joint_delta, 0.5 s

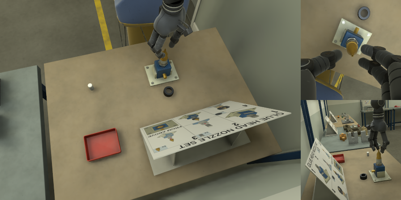R joints 142 22 -109 130 -59 37 -102, 498 5 191, 0 1 -100, 53 -85 0, 34, tips 0 -29 176, 15 29 178, -15 27 178. Torso joints 518. Camera 941 -115 763, -38 6 -92, 10 99 2

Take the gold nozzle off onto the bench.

R477492485515515462514491t500504499i500496499m500494500
